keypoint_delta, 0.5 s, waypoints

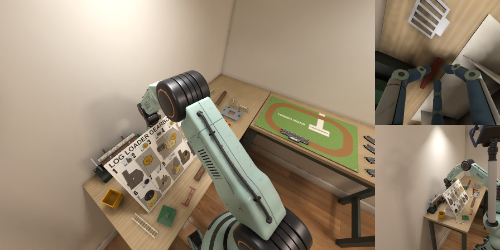R -171 681 482, 4 100 -3, 78 -5 -62, 32, tips 0 -24 146, 21 12 146, -21 12 147. Base. Camera 719, 0 74 67, 100 0 0

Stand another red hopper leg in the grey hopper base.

R500521503497500503503500497t500500500i500501500m500500500 B500500500
